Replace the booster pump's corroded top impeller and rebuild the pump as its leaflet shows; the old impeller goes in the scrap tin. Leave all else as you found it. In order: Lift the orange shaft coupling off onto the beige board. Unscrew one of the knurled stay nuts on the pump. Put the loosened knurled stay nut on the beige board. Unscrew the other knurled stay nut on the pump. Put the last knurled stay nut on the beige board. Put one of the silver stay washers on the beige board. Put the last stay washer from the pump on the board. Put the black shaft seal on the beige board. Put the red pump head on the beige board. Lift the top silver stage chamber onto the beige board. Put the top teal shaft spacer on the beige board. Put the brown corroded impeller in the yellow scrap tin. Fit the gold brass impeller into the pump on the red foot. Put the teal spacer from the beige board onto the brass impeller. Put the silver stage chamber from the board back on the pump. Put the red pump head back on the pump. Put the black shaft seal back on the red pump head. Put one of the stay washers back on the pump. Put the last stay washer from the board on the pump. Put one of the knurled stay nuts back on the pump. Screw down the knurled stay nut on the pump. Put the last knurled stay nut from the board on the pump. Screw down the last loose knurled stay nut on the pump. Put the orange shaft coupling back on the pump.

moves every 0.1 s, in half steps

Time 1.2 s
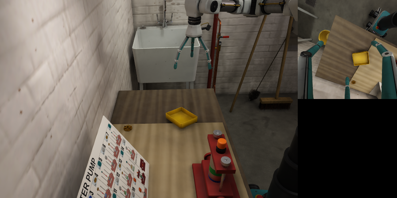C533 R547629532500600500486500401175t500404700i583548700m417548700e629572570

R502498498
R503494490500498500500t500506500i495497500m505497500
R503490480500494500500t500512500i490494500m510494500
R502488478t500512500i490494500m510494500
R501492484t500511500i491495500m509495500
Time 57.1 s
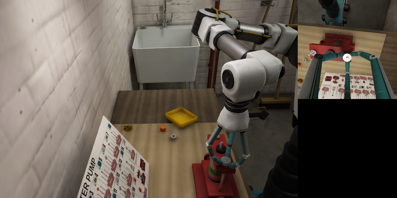C533 R549638378501600500465500406023t500482699i516508699m485509699e549563470

R500498500500358502500
R500498498500358502500i476487490
R500498498500358500500
R500496498502358500500e494528499
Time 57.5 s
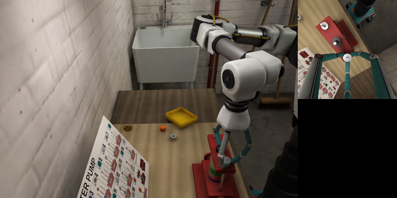C533 R549638378500600500549499413023t500483699i515509699m485510699e547568471

R500496498500358500500
R500498498500358502500e496522497
R501498496500358502500
R501498496500358502500
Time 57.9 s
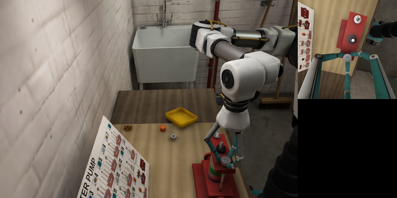C533 R549638379501600500595499470023t500483699i515509699m484510699e547573470

R503498496500358500500t500511497i484489494m515491494e498516498
R503496496500358500500i482489493m517490493
R503496496500358500500i484489494m516491494
R503498496500358502500m517491494
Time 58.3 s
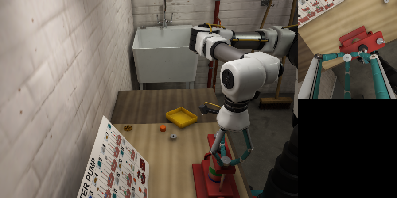C533 R549638378500600500579500562023t500482699i515509700m484509699e546576470

R502498498500362500500i484490494
R502498498500384500500
R502498498500412500500
R502498498500448500500
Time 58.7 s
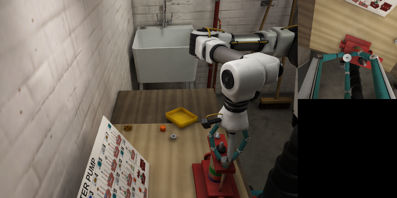C533 R549638378500600500523500597023t500482699i515509699m484509699e546579469

hold
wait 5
R504498499
hold
R504498501
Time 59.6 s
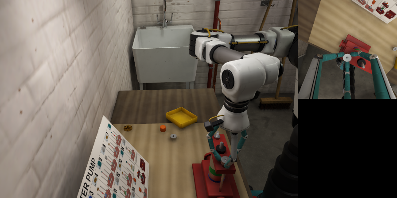C533 R549638378500600500508500600023t500482699i515509700m484509699e546580469

Rt500513496i483489493m518492493
Rt500515495i481488492m521490492
Rt500517495i478487491m523489491
Rt500513496i482490493m518491493
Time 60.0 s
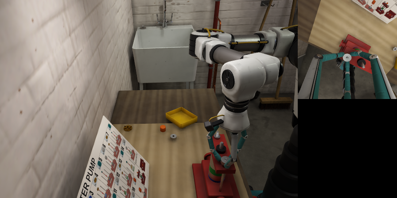C533 R549638378500600500508500600023t500482699i516508699m485510699e546580469

Rt500504499i494497498m506497498
R504498499500502500500t500499500i500501500m499500500
R504498499500510500500t500499500i501501500m499501500
R504498499500524500500t500499500i501501500m498501500e500492502
R502498498500554500500t500498500i501501500m498501500
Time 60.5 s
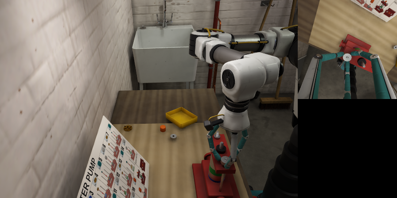C533 R549638378500600500513500599028t500480699i518509700m483511699e546579469

R502498498500586500500t500496500i502502500m497501500
R502498498500614500500t500497500m498501500
R502498498500630500500i503502500e502482502
R502498498500638500500m499501500
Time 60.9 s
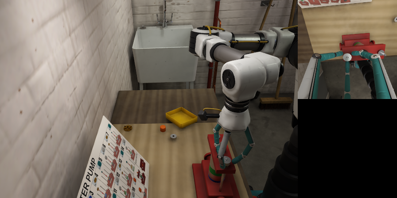C533 R549638378500600500568500573034t500476699i521511700m480512699e546577470

R502498500502640500500t500499500
R502500498502642500500
R502498498500642500500e504474503
R502498498500642500500
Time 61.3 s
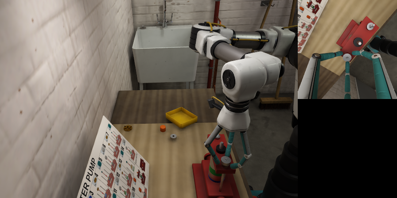C533 R549638378500600500600500497036t500475699i522512700m479512699e547573470

R502498498500640500500
R502500498500640500500m499500500
R500498498500640500500e504476501
R502498498500642500500
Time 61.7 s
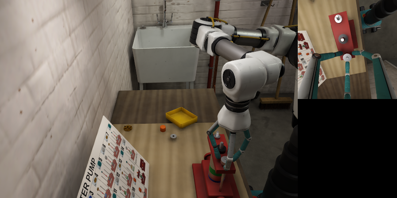C533 R549638378500600500563500422037t500475699i522512700m479512699e547569470

R502498498500642500500
R502498498500642500500e506472499
R500498498500642500500
R500498498500642500500e510464502
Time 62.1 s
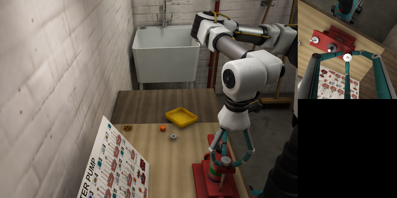C533 R549638378500600500482500402037t500475699i522512700m479512699e548563470

R502498498500640500500
R502498498500640500500
R502498498500640500500e512462498
R503500496500642500500
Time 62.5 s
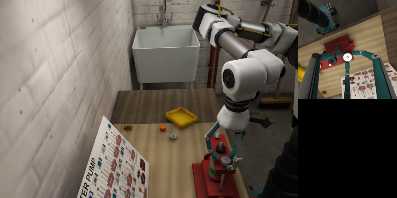C533 R549638378500600500414500450037t500475699i522512700m479512699e550557470

R502498498500638500500
R502498498500616500500
R502498498500588500500e511474498
R502498498500550500500
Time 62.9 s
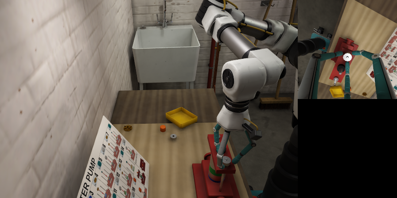C533 R549638378500600500402500520037t500475699i522512700m479512699e553551469

hold
R502500498500506500500
hold
hold
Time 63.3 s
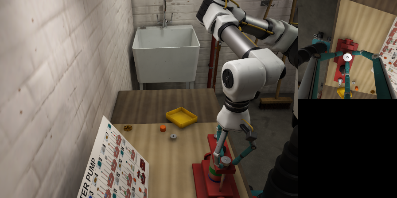C533 R549638378500600500405500530037t500475699i522512700m479512699e553550469

R502498498500498500500t500503500i496498499m502499500
R502498498500494500500t500505500i495497499m504498500
R502498498500490500500t500505500i495498500
R502498498500484500500t500505500i496498500m503498500
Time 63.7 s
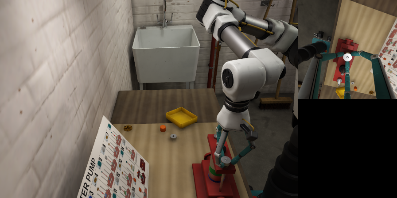C533 R549638378500600500404500527028t500480699i518510699m482511699e553550469

R502498498500468500500t500505500i500501500m503498500
R502500498500448500500t500500499i501500500m504498500
R502500498500416500500t500503499i496497499m502499499
R500498498500390502500t500507498i489492497m507496498e487534506
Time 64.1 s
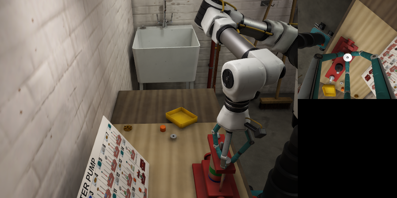C533 R549638378501600500401501490026t500481699i517510700m483509699e552553469

R500498498500372502500t500508498m508496497
R500498500500368502500t500509498i490494497m510496497e489530502
R500498498500366500500t500510497i489494496m512495496
R500498498500366500500i489493496
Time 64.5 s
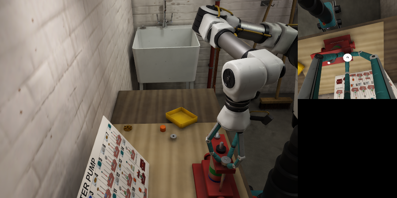C533 R549638378500600500438500421024t500482699i516509700m483509699e550559470

R500498498500364500500t500512496i487492495m513494495
R500498498500364500500t500513496i486491495m515493495e492530499
R503498496500366500500i485492494
R503498496502366502500
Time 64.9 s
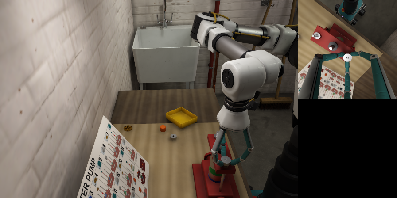C533 R549638379501600500515500401023t500483699i516509699m484509699e548565471

R503498496500366502500
R503498496500364500500e494528499
R503498496500364500500
R503498496500364500500
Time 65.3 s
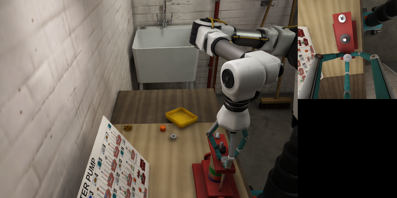C533 R549638379500600500583500444023t500483699i515509699m483509699e547570470

R503498496500366500500m516493494e497522495
R505498497500366500500
R505498497500364502500
R505498497500364502500e498516500
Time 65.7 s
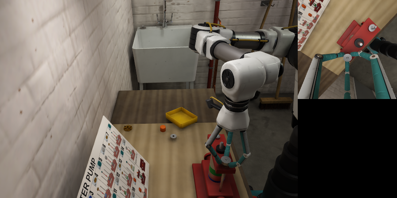C533 R549638378500600500597500523023t500483699i515509699m484509699e546574470

R504498499500364500500
R504496499502366500500
R504498499500366500500
R504498499500368500500
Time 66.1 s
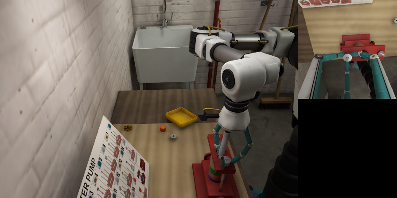C533 R549638378500600500550500587023t500483699i515509699m484509699e546577469

R504498499500388500500
R504498501500414500500e500504502
R504498501500450500500
R504498501500476500500
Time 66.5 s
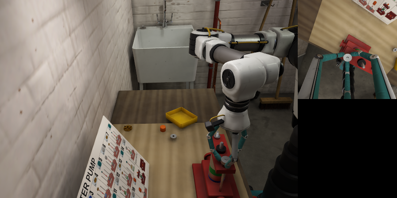C533 R549638378500600499504500600023t500483699i516509699m484509699e546579469

hold
hold
hold
R504498501502502500500t500506499i492496498m508496498
R504498501502504500500t500499500i499500500m500500501
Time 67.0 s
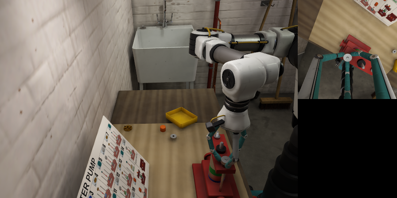C533 R549638378500600500502500600024t500482699i516509699m484509699e546579469

R504498501502512500500i501500500m499501500
R502498500500524500500t500499500i501501500m499501500
R502498500500554500500t500499499i501501499m498501499
R502498500500586500500t500498500i501502500m497501500
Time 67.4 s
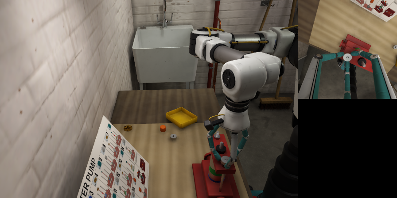C533 R549638378500600500517500599028t500480699i519510700m482510699e546578469

R502498500500614500500t500497500i502502500
R502498498500630500500t500497500
R502498498500638500500m499501500e501482504
R502498498500640500500t500499500
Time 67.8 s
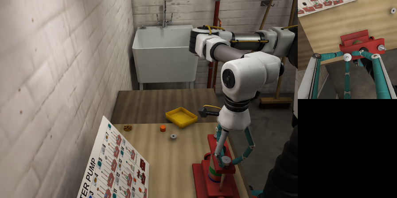C533 R549638378500600500579500562034t500477699i520512700m480511699e546576470

R502498500502640500500m499501500
R502498498500640500500t500499500e503476505
R502498498500642500500
R502498498500642500500
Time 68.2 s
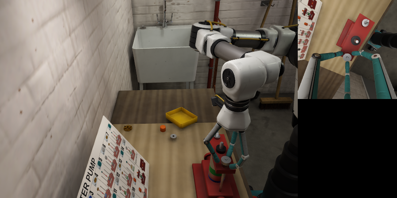C533 R549637378500600500598500481035t500476699i520512700m479512699e547572470

R502500498500640500500
R500500498502640500500
R500498498500640500500e506468501
R502498498500640500500
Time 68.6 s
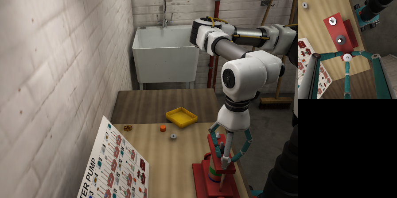C533 R549638378500600500550500413035t500476699i520512700m479512699e547568470

R502498498500640500500
R502498498500640500500
R502498498500642500500e508470501
R502498498500642500500
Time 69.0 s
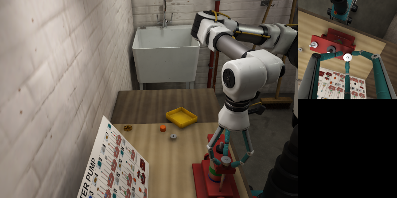C533 R549638378500600500467500406035t500476699i520512700m479512699e549563470

R502498498500640500500e510466500
R502498498500640500500
R502498498500640500500e512462498
R502500498500636500500
